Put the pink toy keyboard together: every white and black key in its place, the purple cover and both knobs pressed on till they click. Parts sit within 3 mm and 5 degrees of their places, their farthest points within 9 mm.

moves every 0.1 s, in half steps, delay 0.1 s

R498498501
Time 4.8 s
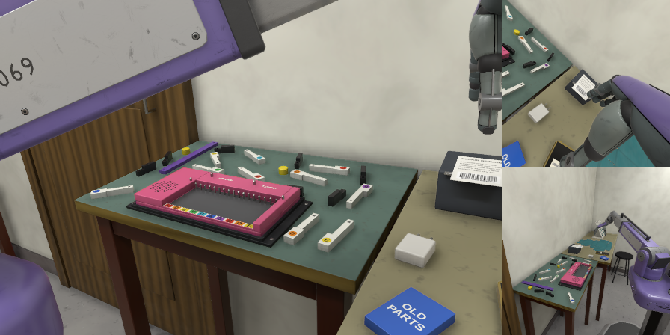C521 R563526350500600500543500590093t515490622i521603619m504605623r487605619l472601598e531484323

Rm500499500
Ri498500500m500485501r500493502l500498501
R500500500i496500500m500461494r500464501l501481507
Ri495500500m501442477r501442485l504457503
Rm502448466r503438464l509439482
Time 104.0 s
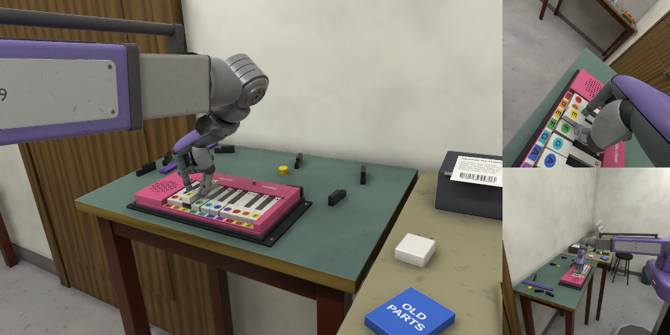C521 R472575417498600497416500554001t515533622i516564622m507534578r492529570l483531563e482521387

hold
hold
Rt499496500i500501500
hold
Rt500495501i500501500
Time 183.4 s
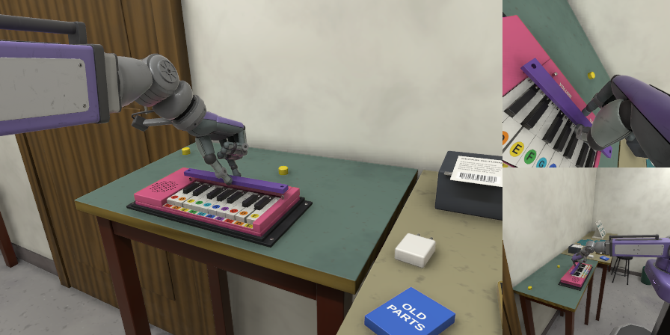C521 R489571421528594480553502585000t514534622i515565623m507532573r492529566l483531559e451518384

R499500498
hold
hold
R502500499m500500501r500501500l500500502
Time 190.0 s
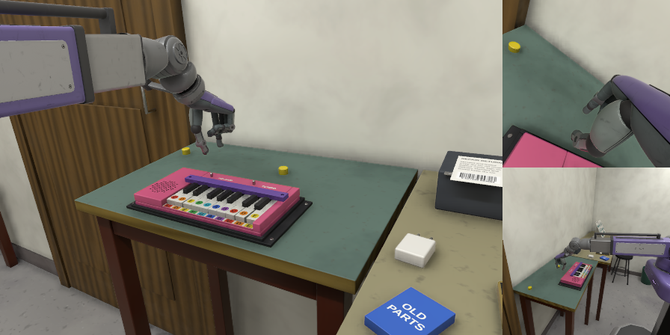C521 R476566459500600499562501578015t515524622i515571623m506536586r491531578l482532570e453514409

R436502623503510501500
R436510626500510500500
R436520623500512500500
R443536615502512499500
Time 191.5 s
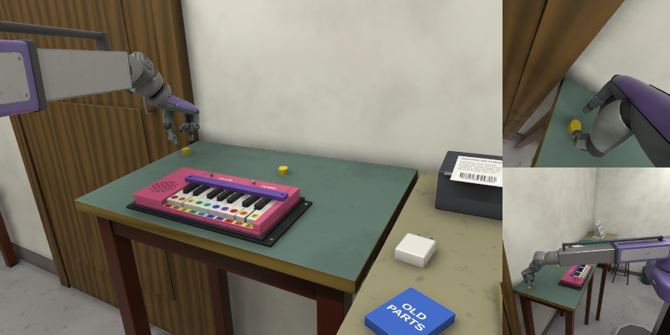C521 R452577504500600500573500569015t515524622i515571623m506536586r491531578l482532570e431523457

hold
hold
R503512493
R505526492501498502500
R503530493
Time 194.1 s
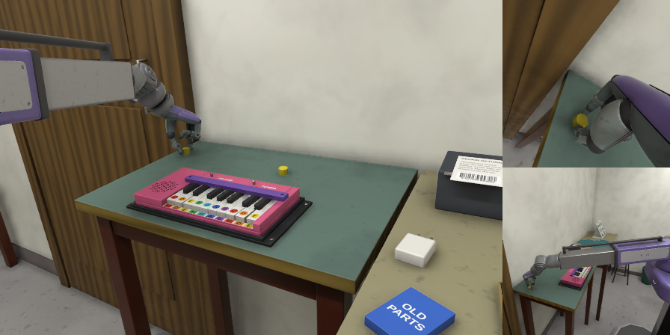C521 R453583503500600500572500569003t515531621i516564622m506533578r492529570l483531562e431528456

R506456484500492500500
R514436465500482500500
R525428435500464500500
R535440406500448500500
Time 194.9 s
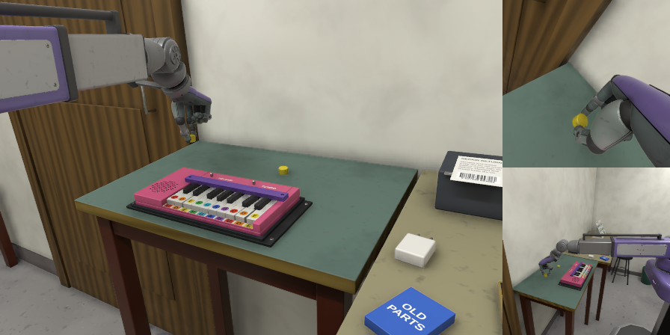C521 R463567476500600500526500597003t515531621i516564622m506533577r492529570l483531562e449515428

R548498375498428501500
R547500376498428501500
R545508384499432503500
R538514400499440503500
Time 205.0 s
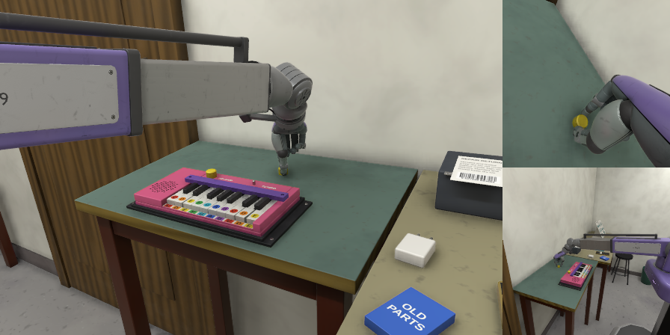C521 R516583457500600500503500600003t515530622i516563622m506534581r492530574l483531565e502528410

R499496498m500500497r500499496l500500498
R499488498
R498474494
R489450479500492500500m500500498r500500497
R478430457500480500500
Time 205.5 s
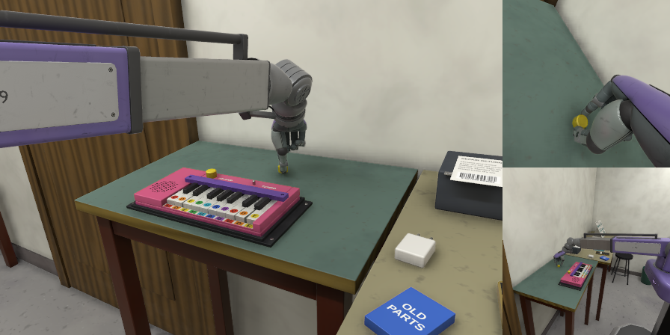C521 R516580457500600500503500600003t515530622i516563622m507533577r492529570l483531562e502526410

R458432423500462500500
R444454393498448501500
R439480382498444501500
R442498390498448501500
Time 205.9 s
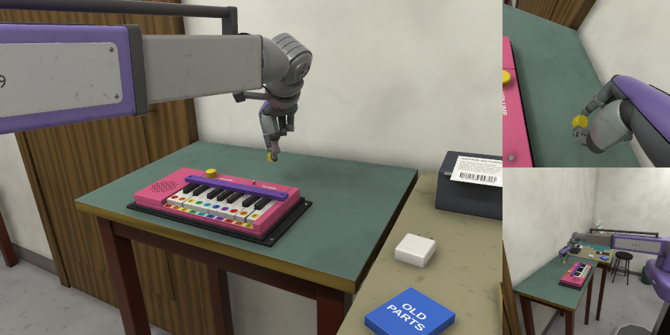C521 R508569443501600499479501598003t515530622i516562622m507533576r492529569l483531562e500516398

R458508423498462504500
R475512454498476504500
R490510480
hold
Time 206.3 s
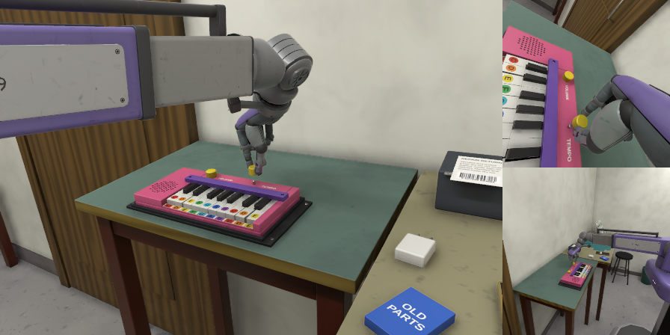C521 R500569426500600499453501589003t515530622i516562622m507533576r492529569l483531562e497517387

hold
hold
R501502497497500499500
R501508497
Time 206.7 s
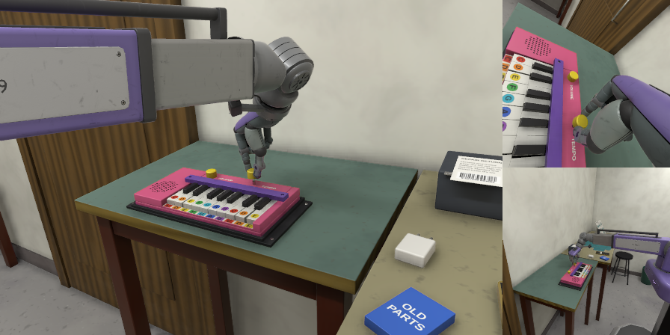C521 R499570426500600499452501588003t515530622i516562622m507533576r492529569l483531562e497517386

R502510499
R502506499
R499506498
R499506498
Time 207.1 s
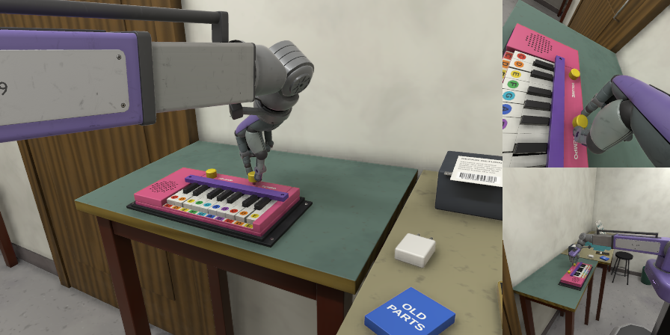C521 R500572426500600498452502588003t515530622i516562622m507533576r492529569l483531562e498518387

R499506498
hold
R499502498
hold
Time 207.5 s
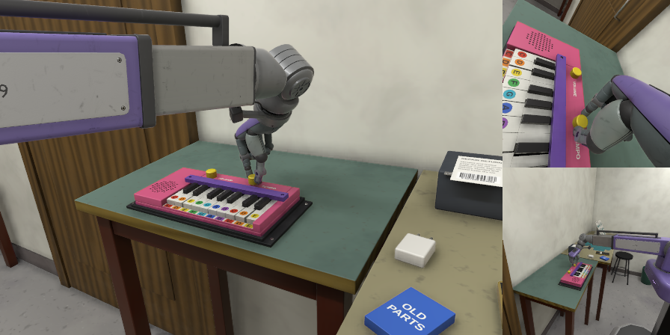C521 R499573425500600498452502588003t515530622i516562622m507533576r492529569l483531562e498519387

hold
hold
Rt500504499i500498499r500500499
Rt500501500i500501500r500500501
Rt500499500r499500500
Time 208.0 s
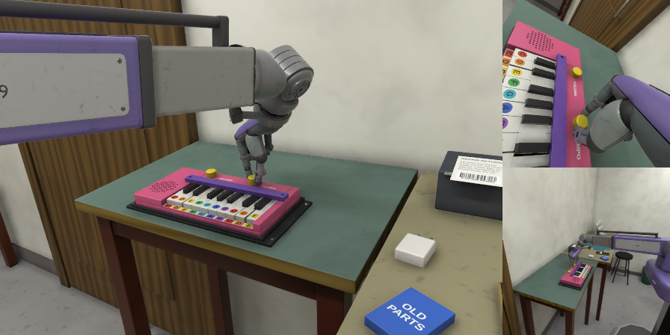C521 R499574425500600498452502588003t515530622i516563622m507533576r492529569l483531562e498520387

Rt500499500r500500499
Rt500499500i500501500r500500499
Rt500499500
Rt500495500i499505501m500500501
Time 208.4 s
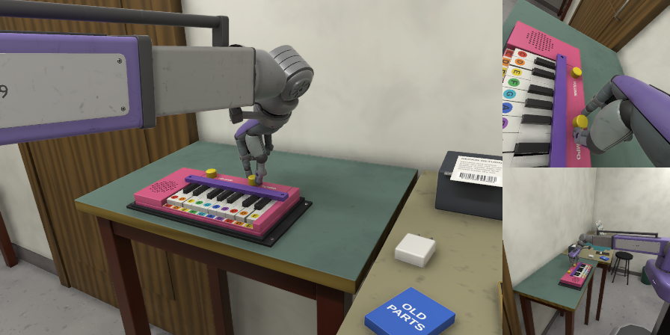C521 R499574425500600498452502588005t515528622i516564623m507533576r492529570l483531562e498520387

Rt500494500i499507501m500501505r500501503l500500503
Rt500496500m500502508r500500504l500500505
Rt500499500i500503500m500502507r500500505
Rr499501503l500500504
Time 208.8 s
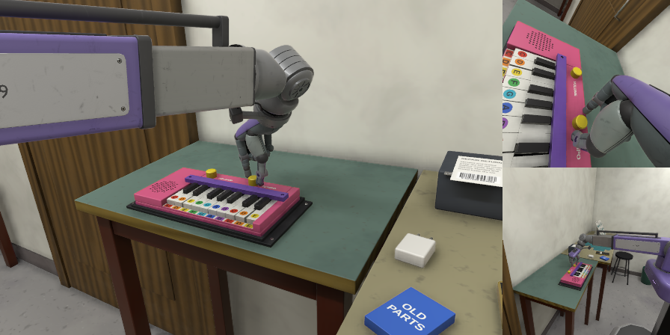C521 R499574425500600498452502588014t515523622i515571623m507534582r492530573l482530565e498520387

Rm500501503r499501503l500501502
Rm500501503l500501502
Rr500501502l500501502
R501490497l500501502
R501476497504500500500l500501502
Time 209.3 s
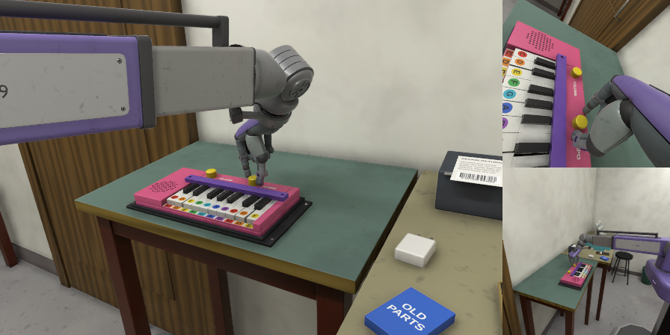C521 R499573425500600498452502588015t515524622i515571623m507536587r491531577l482531569e498520387

R497470502l500501502
R491474513
R487486520
R485498521
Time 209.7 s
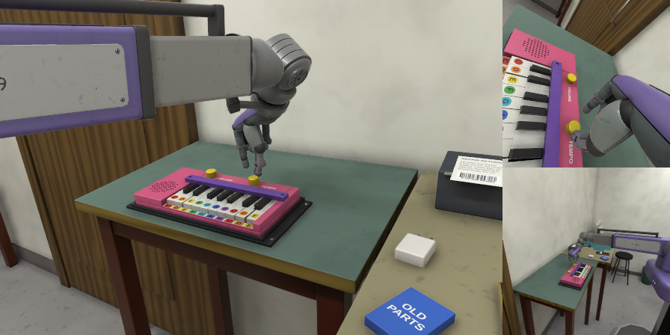C521 R498569427500600499452501588015t515524622i515571623m507536587r491531578l482532570e497516387

R489508516
R494512509
R498516504
R500518500
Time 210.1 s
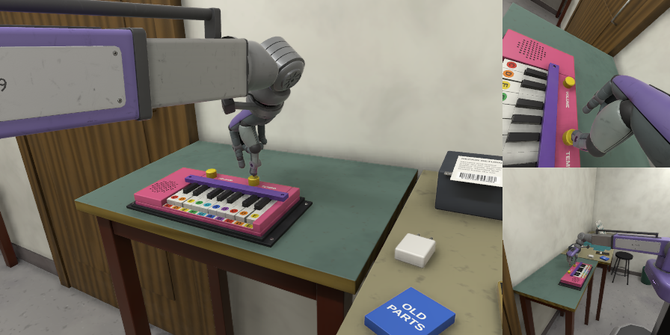C521 R496570430500600499452501588015t515524622i515571623m507536587r491531578l482532570e495517390

R501520497
R499526498
R500530500
R501534502
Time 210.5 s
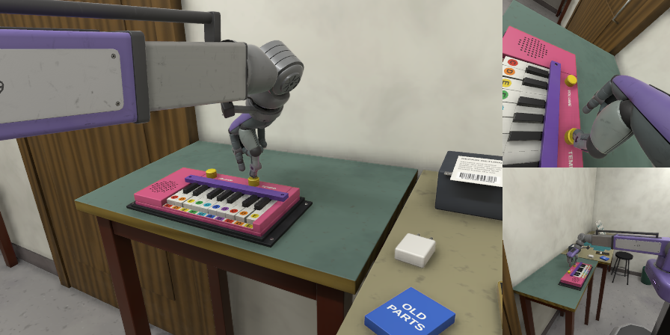C521 R496572430501600499452502588013t514525621i515571623m507536587r491531578l482532570e495518390

R501534502t502498502
Rt502498503
Rt502497504
hold
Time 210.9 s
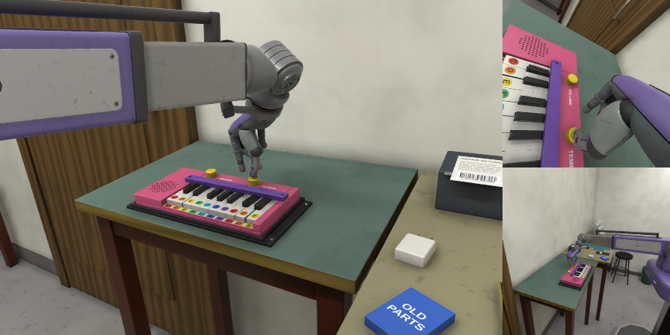C521 R497572430502600498452503588013t514525619i515571623m507536587r491531578l482532570e495519391

hold
R499518503t502490504i500506500
R499502503t503484504i500510500
R500488500t503478503i500512500
R501472494t503474501i500512499
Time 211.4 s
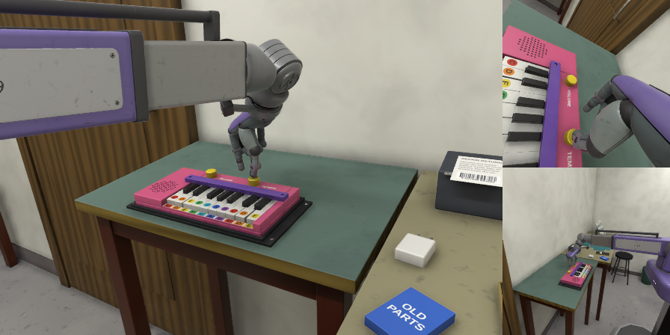C521 R496571431501600497452503588018t515523622i515576623m507536587r491531578l482532570e495518391

R501446490504504502500t500483499i500510499
R500428486503510501500t498497498
R499422477503518501500t498505499
R500426467501524502500
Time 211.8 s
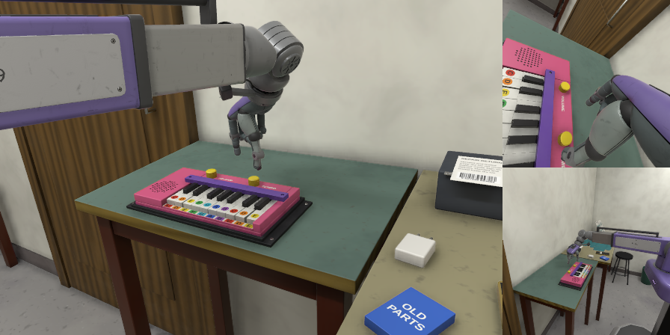C521 R497562429501600499455501589048t517499623i515589622m507536587r491531578l482532570e494510388

R502428458500530500500
R502432454500534500500
R500440452500536500500
R500450452500534500500
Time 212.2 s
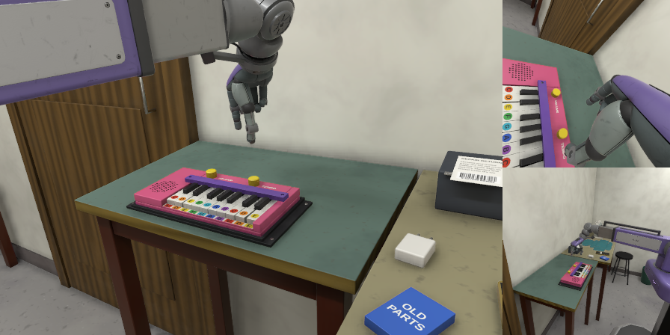C521 R497548422500600500474500596043t515504622i515589622m507536587r491531578l482532570e489499379

R501460457500532500500
R501466461500528500500
R501476471500520500500
R502484480500514500500
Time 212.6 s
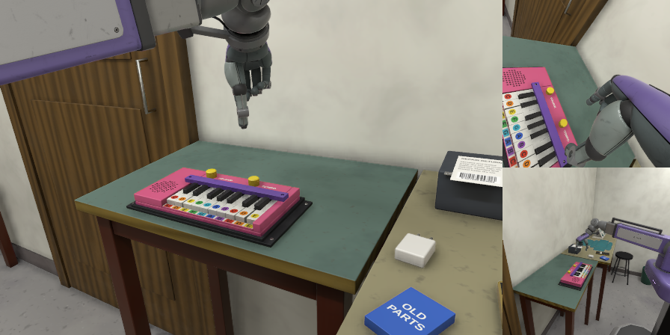C521 R497539413500600500496500600043t515505622i515589622m507536587r491531578l482532570e483492369

hold
hold
hold
hold
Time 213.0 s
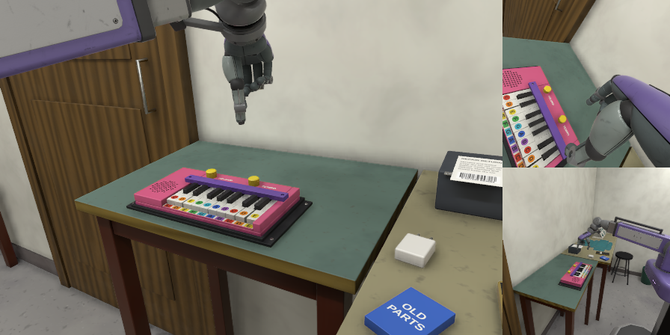C521 R497537411500600500503500600043t515505622i515589622m507536587r491531578l482532570e482490366

hold
hold
hold
hold
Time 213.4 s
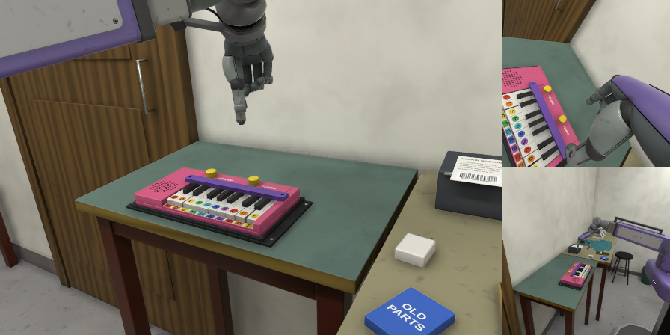C521 R497537411500600500502500600043t515505622i515589622m507536587r491531578l482532570e482490366

hold
hold
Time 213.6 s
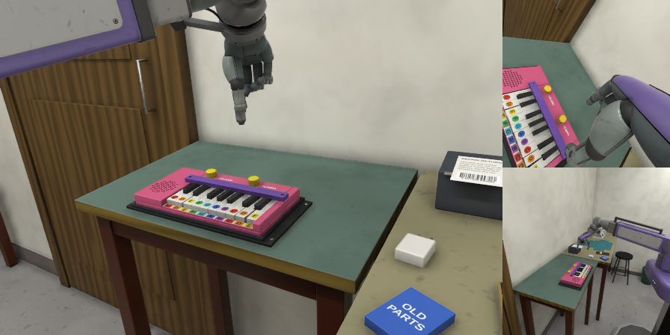C521 R497537411500600500502500600043t515505622i515589622m507536587r491531578l482532570e482490366

hold
hold
hold
hold
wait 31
done
